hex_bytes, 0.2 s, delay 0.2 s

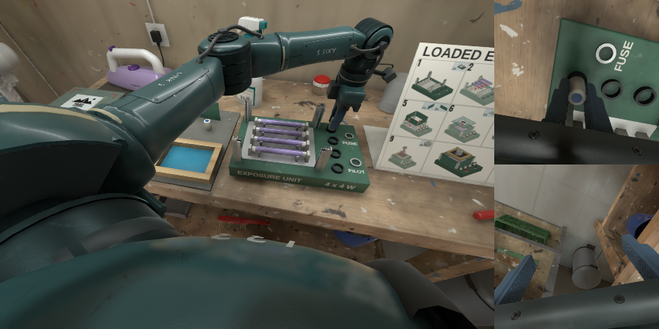R 449 263 -82, 1 100 0, -42 0 91, 110. L 247 352 453, 0 100 0, -16 0 -99, 19. Base. Head 36 50. Camera 426, 0 77 64, 100 0 0

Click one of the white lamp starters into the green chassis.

8008008008008008000008027FC86B800800800FEE800800800800800
